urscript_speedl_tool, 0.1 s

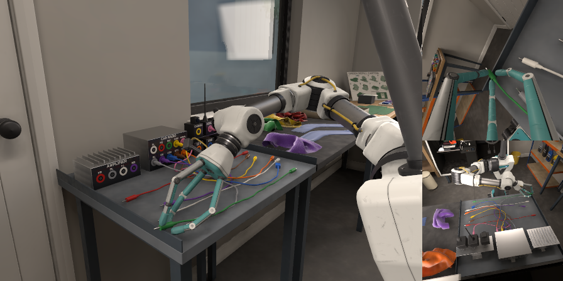R -88 324 530, -57 63 -53, 46 78 43, 19, tips 0 -18 200, 13 6 200, -14 7 199. Base. Camera 357, 0 26 97, 100 0 0

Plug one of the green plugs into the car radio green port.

speedl(in_tool([0.000, 0.002, 0.003, 0.07, 0.02, 0.04]), a=5)
rq_move(230)
set_thumb([0.000, 0.000, 0.000])
set_index([0.000, 0.000, 0.000])
set_middle([0.000, 0.000, 0.000])
set_base([0.000, 0.000, 0.00])
